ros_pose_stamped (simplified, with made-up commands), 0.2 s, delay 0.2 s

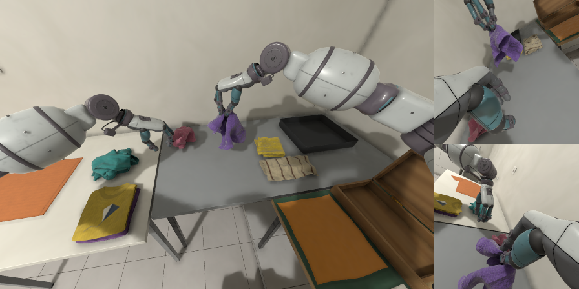R 737 -135 1116, 9 15 -98, 50 85 18, 0, tips 21 45 154, 30 65 155, 6 63 154. L 729 147 976, 3 -8 -100, -33 94 -9, 36, tips 21 -30 153, 30 -86 155, 6 -86 155. Base. Head -10 42. Camera 213 -15 1414, 73 -13 -67, -17 -98 0
right_pose: {position: {x: 0.7371, y: -0.1349, z: 1.1164}, orientation: {x: 0.260, y: 0.961, z: 0.086, w: 0.024}}
right_gripper: {position: 0.0000}
right_thumb: {thumb_x: 0.0215, thumb_y: 0.0450, thumb_z: 0.1544}
right_index: {index_x: 0.0304, index_y: 0.0646, index_z: 0.1555}
right_middle: {middle_x: 0.0059, middle_y: 0.0627, middle_z: 0.1542}
left_pose: {position: {x: 0.7292, y: 0.1466, z: 0.9761}, orientation: {x: -0.169, y: 0.985, z: -0.044, w: 0.010}}
left_gripper: {position: 0.0355}
left_thumb: {thumb_x: 0.0212, thumb_y: -0.0300, thumb_z: 0.1531}
left_index: {index_x: 0.0301, index_y: -0.0860, index_z: 0.1547}
left_middle: {middle_x: 0.0060, middle_y: -0.0859, middle_z: 0.1545}
base: {forward: 0.0000, left: 0.0000, turn_left: 0.000}
head: {pan: -0.175, tilt: 0.734}

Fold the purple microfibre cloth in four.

right_pose: {position: {x: 0.7373, y: -0.1349, z: 1.1163}, orientation: {x: 0.260, y: 0.962, z: 0.086, w: 0.024}}
right_thumb: {thumb_x: 0.0263, thumb_y: 0.0857, thumb_z: 0.1360}
right_index: {index_x: 0.0282, index_y: 0.0383, index_z: 0.1430}
right_middle: {middle_x: 0.0068, middle_y: 0.0520, middle_z: 0.1484}
left_pose: {position: {x: 0.7295, y: 0.1465, z: 0.9757}, orientation: {x: -0.169, y: 0.985, z: -0.044, w: 0.010}}
left_thumb: {thumb_x: 0.0211, thumb_y: -0.0302, thumb_z: 0.1531}
left_index: {index_x: 0.0300, index_y: -0.0862, index_z: 0.1549}
left_middle: {middle_x: 0.0060, middle_y: -0.0864, middle_z: 0.1547}
base: {forward: -0.0001, left: 0.0000, turn_left: 0.000}
head: {pan: -0.176, tilt: 0.735}
